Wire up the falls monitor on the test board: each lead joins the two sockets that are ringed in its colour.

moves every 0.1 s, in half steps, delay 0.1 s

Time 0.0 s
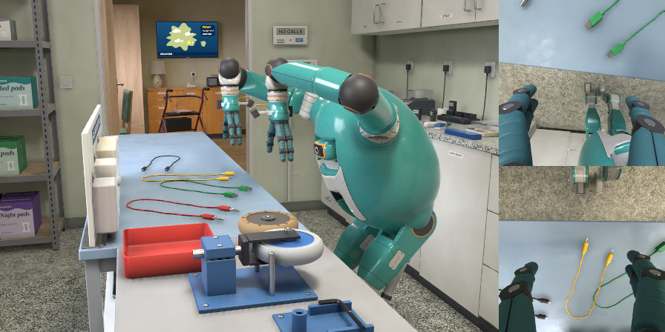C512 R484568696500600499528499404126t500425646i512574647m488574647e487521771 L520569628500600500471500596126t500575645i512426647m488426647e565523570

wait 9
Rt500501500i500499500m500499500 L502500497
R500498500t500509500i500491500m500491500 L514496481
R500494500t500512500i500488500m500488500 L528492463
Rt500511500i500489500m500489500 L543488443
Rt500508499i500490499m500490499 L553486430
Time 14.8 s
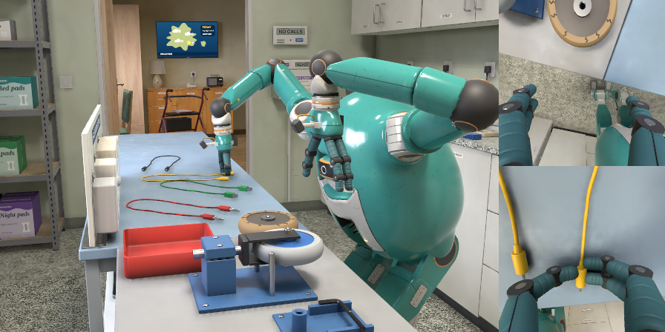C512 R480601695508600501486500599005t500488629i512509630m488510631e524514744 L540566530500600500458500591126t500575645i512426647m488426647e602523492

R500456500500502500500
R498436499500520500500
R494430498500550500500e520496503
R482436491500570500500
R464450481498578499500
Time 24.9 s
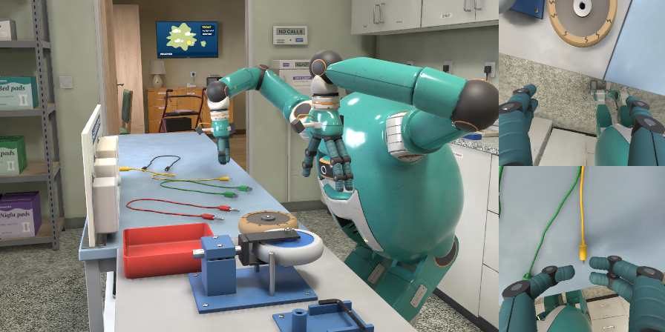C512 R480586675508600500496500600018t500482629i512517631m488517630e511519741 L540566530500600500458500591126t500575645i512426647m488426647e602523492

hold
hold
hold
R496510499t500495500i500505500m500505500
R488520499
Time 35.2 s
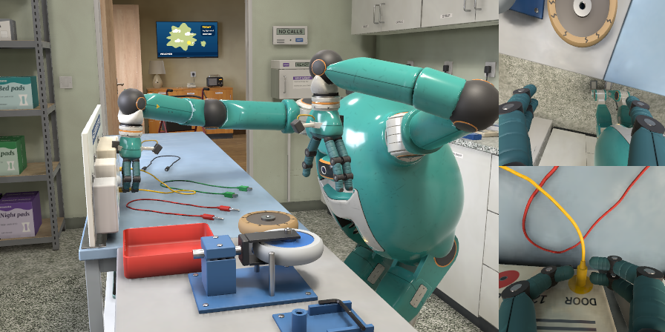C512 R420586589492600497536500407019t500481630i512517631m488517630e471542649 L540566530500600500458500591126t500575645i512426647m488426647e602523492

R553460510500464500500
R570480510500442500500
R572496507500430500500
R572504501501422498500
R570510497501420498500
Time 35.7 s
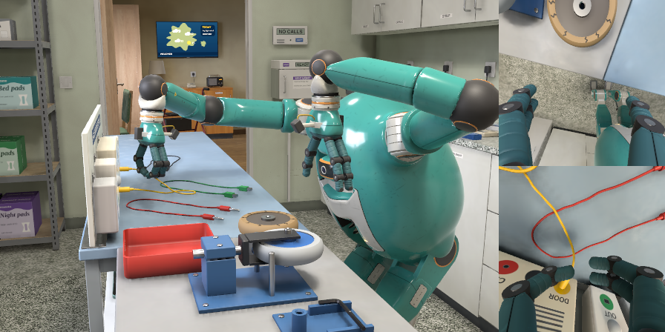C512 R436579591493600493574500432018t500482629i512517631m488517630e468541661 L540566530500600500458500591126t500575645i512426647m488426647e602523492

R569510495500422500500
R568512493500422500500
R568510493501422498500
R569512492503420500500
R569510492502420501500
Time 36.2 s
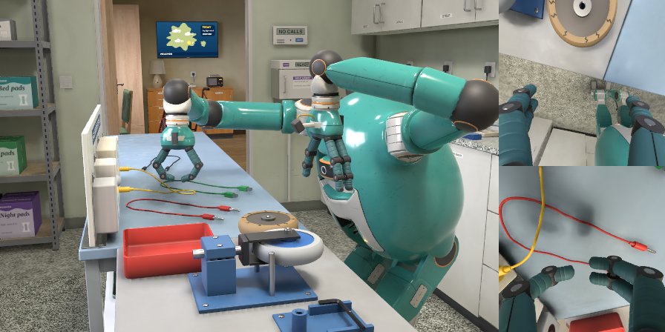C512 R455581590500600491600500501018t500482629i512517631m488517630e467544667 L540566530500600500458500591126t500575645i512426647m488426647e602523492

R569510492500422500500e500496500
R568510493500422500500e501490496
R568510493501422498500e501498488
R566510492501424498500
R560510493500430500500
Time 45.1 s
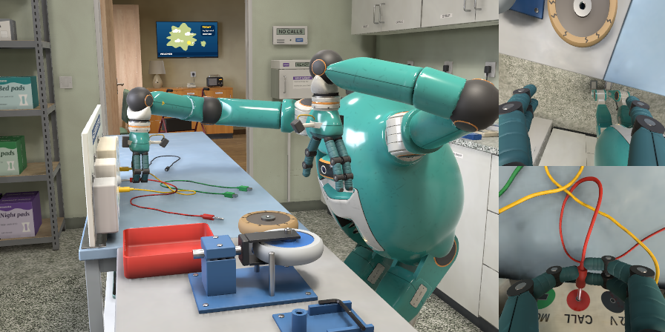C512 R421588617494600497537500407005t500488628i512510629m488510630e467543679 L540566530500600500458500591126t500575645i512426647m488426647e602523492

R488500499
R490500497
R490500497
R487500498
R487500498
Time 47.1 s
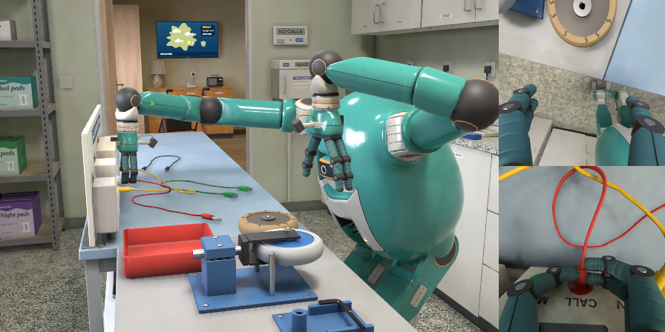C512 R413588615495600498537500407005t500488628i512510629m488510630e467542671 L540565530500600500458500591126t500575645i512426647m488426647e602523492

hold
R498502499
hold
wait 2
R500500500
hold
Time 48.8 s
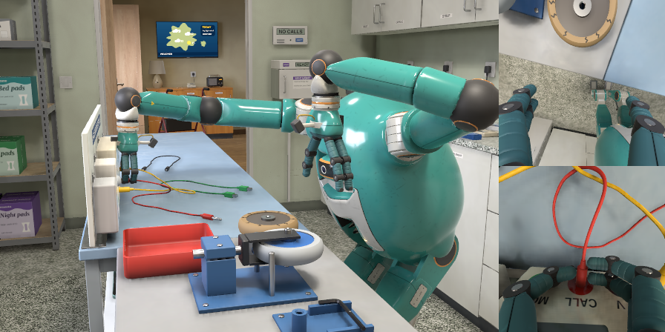C512 R413588615495600498537500407016t500483629i512516630m488516630e467542671 L540566530500600500458500591126t500575645i512426647m488426647e602523492

Rt500500501
R504480501499500502500t500501500i500499500m500499500
R510454503
R535450504499488502500
R570466503500470500500
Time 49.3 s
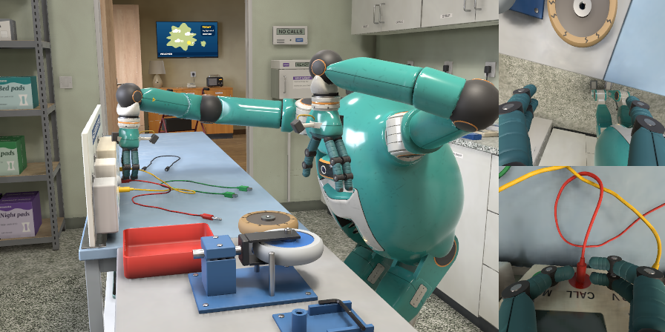C512 R414583616494600497537499407018t500482629i512517630m488517630e467540672 L540566530500600500458500591126t500575645i512426647m488426647e602523492

R582486487502450501500
R577500465502434501500
R567508448500426500500
R560510440500424500500
R560510437500424500500
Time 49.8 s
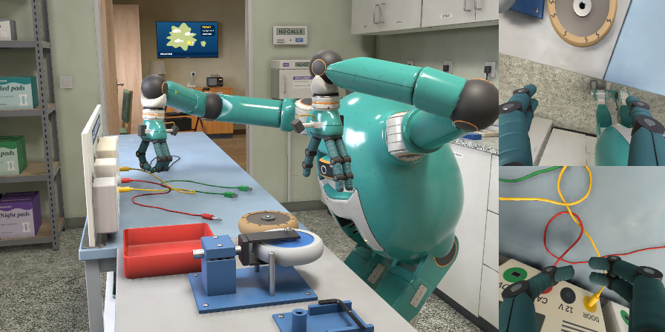C512 R434579609495600494577501436018t500482629i512517630m488517630e467540679 L540566530500600500458500591126t500575645i512426647m488426647e602523492

R561510439500426500500
R560510440500426500500
R560510437500424500500
R560510437500424500500
R559510439499426502500
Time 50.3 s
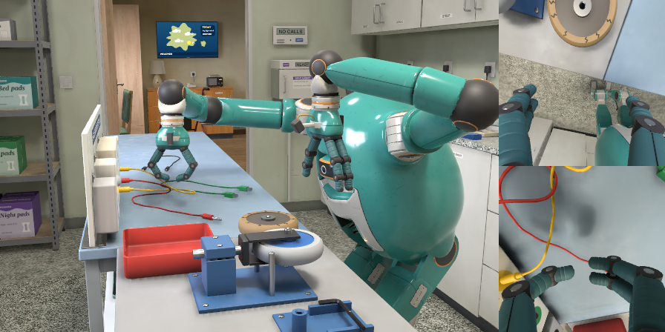C512 R451582593500600493600501503018t500482629i512517630m488517630e467542668 L540566530500600500458500591126t500575645i512426647m488426647e602523492

R559510439499426502500
R559510439500426500500
R556510442500430500500
R551508446498434499500
R542506454498446499500
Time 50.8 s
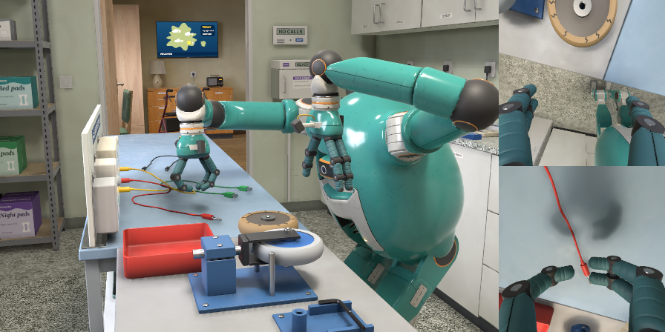C512 R467585576504600494574501567018t500482629i512517630m488517630e470544653 L540566530500600500458500591126t500575645i512426647m488426647e602523492

R534506465500458500500
R519504482500476500500
hold
R500500500
R500500500500500500500
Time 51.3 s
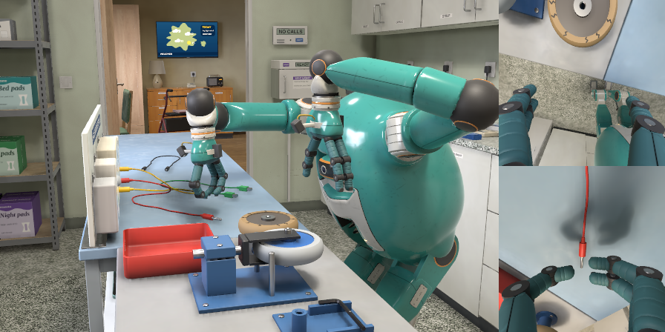C512 R475586569507600496549500587018t500482629i512517630m488517630e472544645 L540566530500600500458500591126t500575645i512426647m488426647e602523492

hold
Rt500498500i500502500m500502500
R496508502t500495500i500505500m500505500
R494518505500498500500i500505500
R491530508
R488538509500498500500
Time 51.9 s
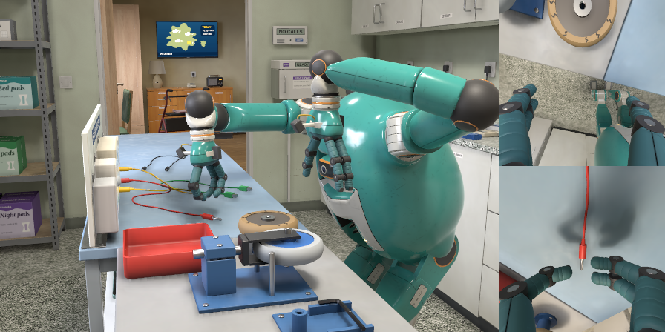C512 R474588569507600496548500588025t500478629i512520630m488520630e472545645 L540566530500600500458500591126t500575645i512426647m488426647e602523492

R490544507500498500500
R494546505500498500500
R496538505500498500500
R498528503
R498514499
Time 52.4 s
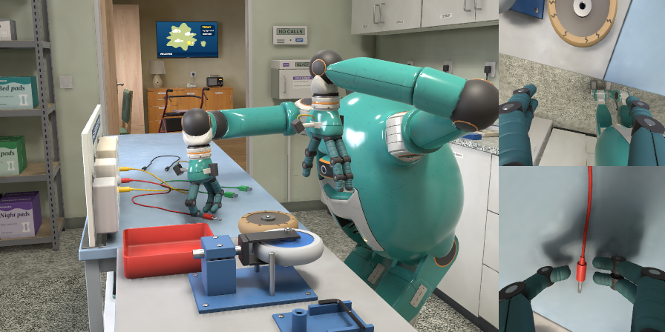C512 R472599571507600496546500589028t500477629i512522630m488522631e471551648 L540566530500600500458500591126t500575645i512426647m488426647e602523492

R500506500
hold
R500502500i500501501
Rt500503500i500500501m500498500
R501502498t500506500i500496501m500495500
hold
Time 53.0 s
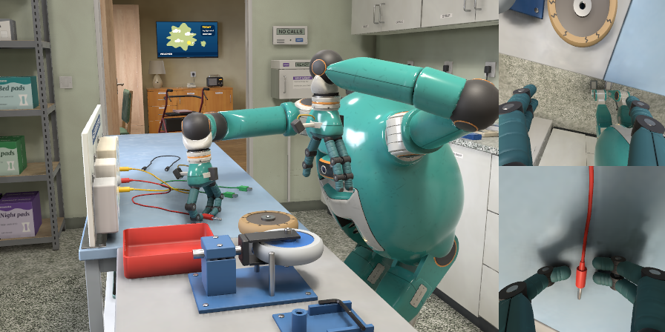C512 R472601571507600496546500589026t500478629i512521630m488521630e471552648 L540566530500600500458500591126t500575645i512426647m488426647e602523492

Ri500496501m500495500
Rt500502500i500496501m500495500
Rt500502500i500496501m500495500
Rt500503500i500496501m500495500
Rt500503500i500496501m500495500
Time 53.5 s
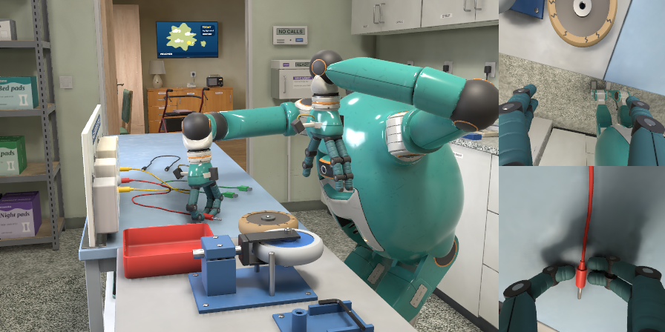C512 R472601571507600496546500589014t500483629i512515630m488514631e471552648 L540566530500600500458500591126t500575645i512426647m488426647e602523492

Rt500504500i500496501m500495500
Rt500499500i500496501m500500499
Rt500501499i500499500m500499499
Rt500509494i500494496m500492495
Rt500517488i500489493m500486492
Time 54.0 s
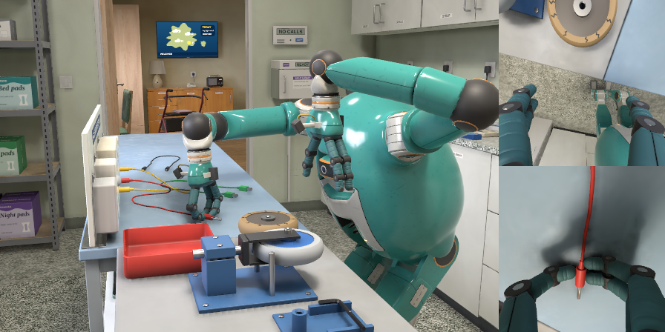C512 R472601571507600496546500589010t500484630i512511630m488511630e471552648 L540566530500600500458500591126t500575645i512426647m488426647e602523492

Rt500521485i500485490m500482489
Rt500519487i500485491
hold
hold
R500478500i500485491
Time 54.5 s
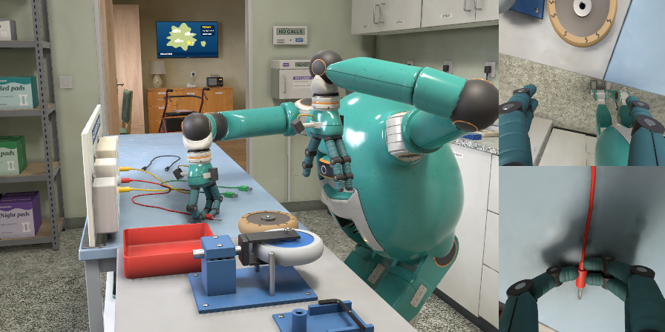C512 R472601571507600496546500589005t500488628i512510629m488510630e471552648 L540566530500600500458500591126t500575645i512426647m488426647e602523492

R500450500
R493422512500514500500
R486406532500532500500
R470424563500548500500
R454466593501560498500
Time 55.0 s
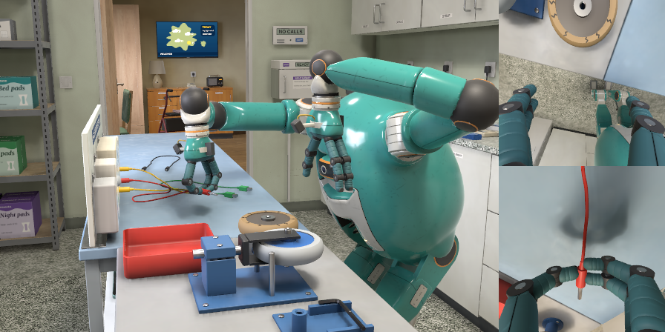C512 R470583576506600494560501580005t500488628i512510629m488510630e470544650 L540566530500600500458500591126t500575645i512426647m488426647e602523492

R444494611500566497500
R444500613500566497500
R444500613501566498500
R446502612503566500500
R446502612500566500500
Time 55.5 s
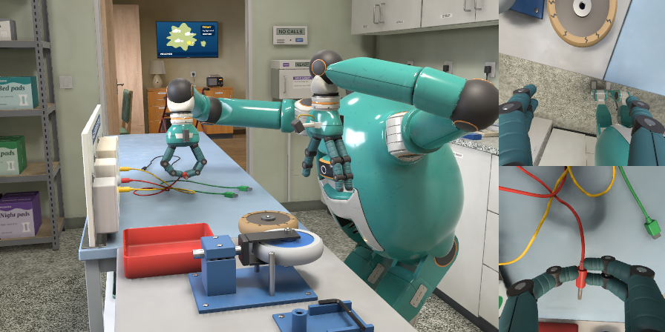C512 R454581606503600492596500529005t500488628i512510629m488510630e467543679 L540566530500600500458500591126t500575645i512426647m488426647e602523492

R444502611500566500500
R444500611501564498500
R446500612501564498500
R446502612502566501500
R444502611502566501500
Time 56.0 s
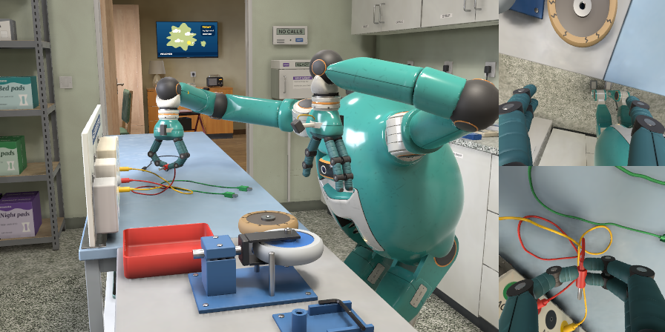C512 R439582636498600492595500467005t500488628i512510629m488510630e472541704 L540566530500600500458500591126t500575645i512426647m488426647e602523492

R444500611500566500500e531484559
R444500611500566500500e531482549
R444500611500564500500
R444502611502564501500
R443506602502554501500
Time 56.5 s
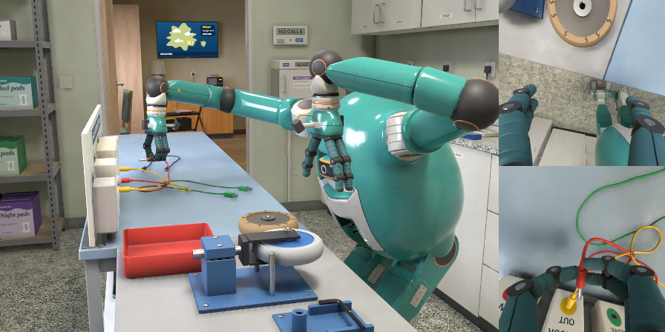C512 R423582667493600495557500418005t500488628i512510629m488510630e480537719 L540566530500600500458500591126t500575645i512426647m488426647e602523492

R442514587500538500500
R448522556502520501500
R456532522502506501500
R470526503
hold
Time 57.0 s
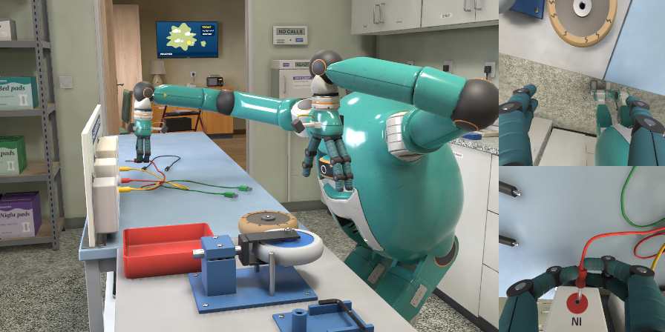C512 R409588683492600497535500406005t500488628i512510629m488510630e480539719 L540566530500600500458500591126t500575645i512426647m488426647e602523492

R498500499
hold
hold
R496500499
R493498500
R491498498500502500500
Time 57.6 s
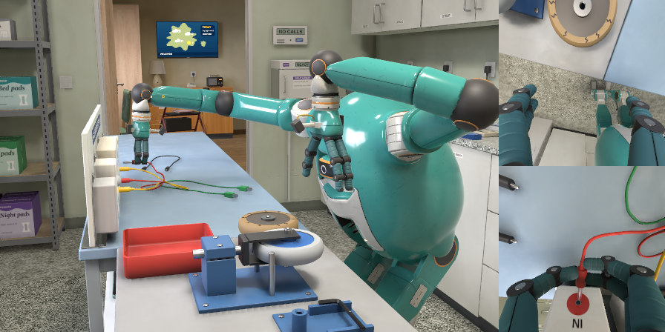C512 R407588682492600497535500406005t500488628i512510629m488510630e479540718 L540566530500600500458500591126t500575645i512426647m488426647e602523492

R490500497
R490500497500500500500
R488500499
R488500499
R490500497
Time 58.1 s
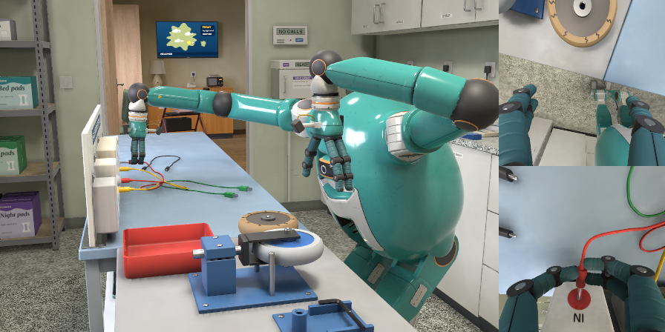C512 R405588682492600497534500406005t500488628i512510629m488510630e477541715 L540566530500600500458500591126t500575645i512426647m488426647e602523492

R490500497
R490498497
R488498496
R485500496
R484500498
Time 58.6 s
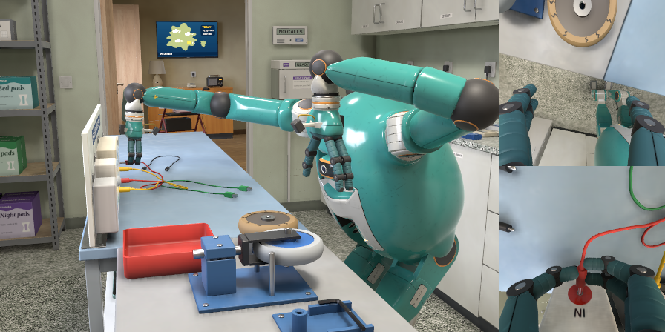C512 R402588681492600497534500406005t500488628i512510629m488510630e475541711 L540565530500600500458500591126t500575645i512426647m488426647e602523492

R485500496
R485500496
R484500495
R481500496
R476500495
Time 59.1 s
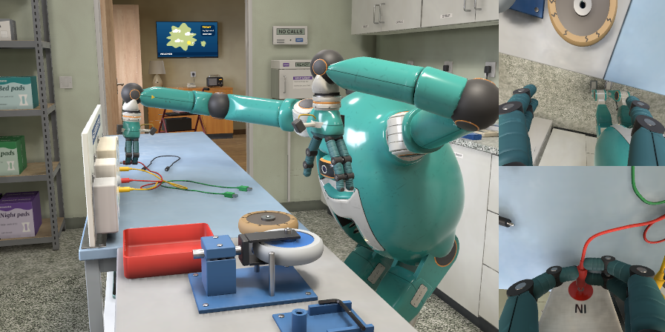C512 R400588681493600497534500406005t500488628i512510629m488511630e474542708 L541565530500600500458500591126t500575645i512426647m488426647e602523492

R476500495
R481500496
R481500496
R476500495
R496504499500500500500
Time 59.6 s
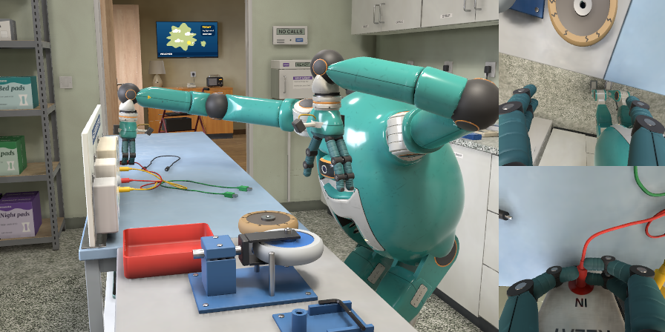C512 R398588680493600497534500406005t500488628i512510629m488511630e472542704 L541565530500600500458500591126t500575645i512426647m488426647e602523492

R498502499
hold
R494500498
hold
hold
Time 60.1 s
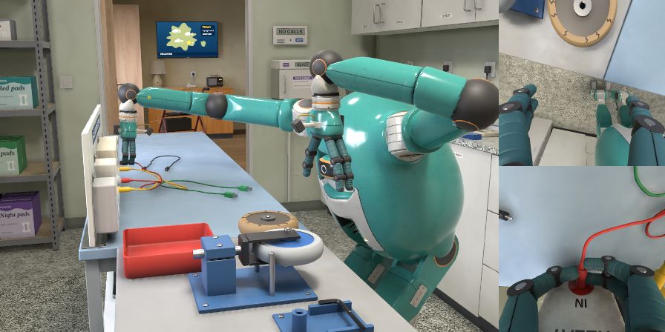C512 R398588680493600498534500406005t500488628i512510629m488511630e472542705 L540565530500600500458500591126t500575645i512426647m488426647e602523492

R497502500
hold
hold
hold
hold
R500500500
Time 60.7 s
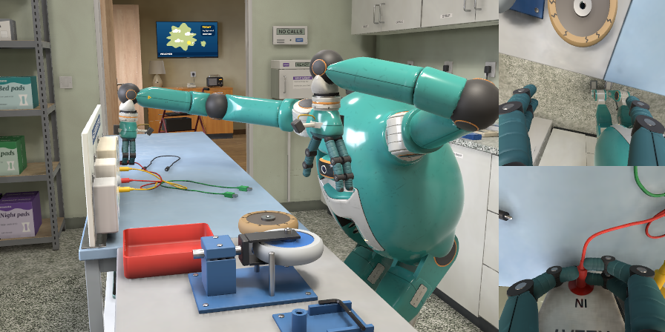C512 R398588680493600497535500406005t500488628i512510629m488511630e473542705 L540566530500600500458500591126t500575645i512426647m488426647e602523492

hold
hold
hold
R500500500
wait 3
Rt500518487i500485491m500482489
Rt500513492i500490495m500488493
Rt500502498i500500499m500499498
Rt500495501i500507501m500506500
Rt500494501i500507501m500506500
Rt500494501i500507501m500506500
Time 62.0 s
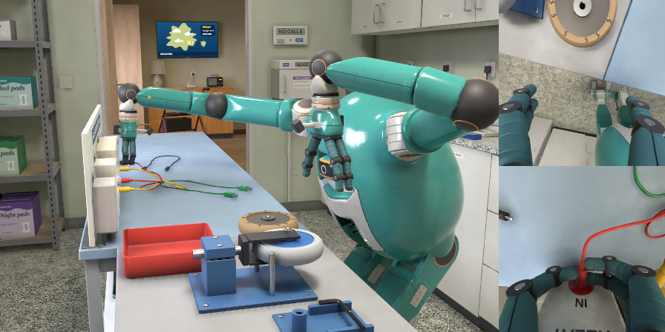C512 R398588680493600497534500406009t500486628i512512629m488513630e473541705 L540566530500600500458500591126t500575645i512426647m488426647e602523492

Ri500503501m500503500
Rt500499500m500501500
R500494500i500499500
R504472501499500502500
R513454502499494502500
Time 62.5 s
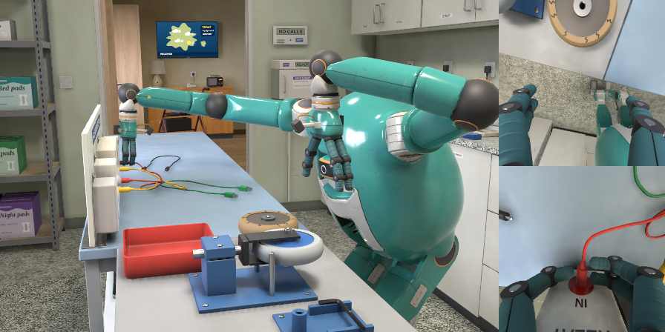C512 R398587680493600497535500406019t500481629i512518631m488518630e473541705 L540566530500600500458500591126t500575645i512426647m488426647e602523492

R534454508499470502500
R550470520502448501500
R545492544502436501500
R527506560500432500500
R508514569500432500500
